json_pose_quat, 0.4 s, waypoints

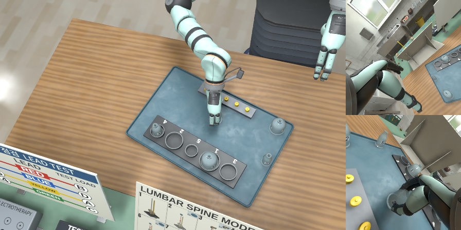R 519 -211 34, 0 0 -100, 100 9 0, 35, tips 13 15 105, 20 62 105, 5 62 105. L 495 24 415, 0 0 -100, -100 0 0, 81, tips 13 10 103, 18 -89 104, 3 -90 105. Camera 991 -110 1103, -37 -21 -90, -26 96 -11
{"right": {"position": [0.519, -0.211, 0.034], "rotation": [0.000, 0.676, 0.737, 0.000], "gripper": 0.035, "thumb": [0.013, 0.015, 0.105], "index": [0.020, 0.062, 0.105], "middle": [0.005, 0.062, 0.105]}, "left": {"position": [0.495, 0.024, 0.415], "rotation": [0.002, -0.707, 0.707, 0.000], "gripper": 0.081, "thumb": [0.013, 0.010, 0.103], "index": [0.018, -0.089, 0.104], "middle": [0.003, -0.090, 0.105]}}

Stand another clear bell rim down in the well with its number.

{"right": {"position": [0.548, -0.198, 0.085], "gripper": 0.020, "thumb": [0.014, 0.024, 0.103], "index": [0.020, 0.057, 0.104], "middle": [0.005, 0.056, 0.103]}}
